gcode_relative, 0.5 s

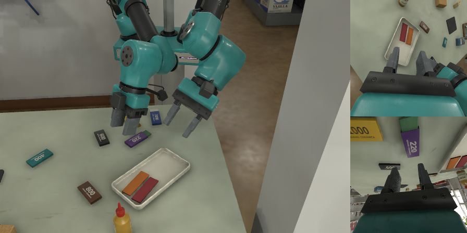R 844 26 908, 33 -22 -92, 58 81 1, 42. L 913 182 978, 58 -48 -66, -30 -88 37, 42. Camera 1473 265 1421, -80 -13 -59, -15 99 -1

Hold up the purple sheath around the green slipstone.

T1 G91 G1 X-14.5 Y23.3 Z-1.0 A0.0 B0.7 C-0.7 S42.1
T2 G91 G1 X-5.8 Y6.9 Z8.2 A-2.0 B0.6 C0.5 S41.9
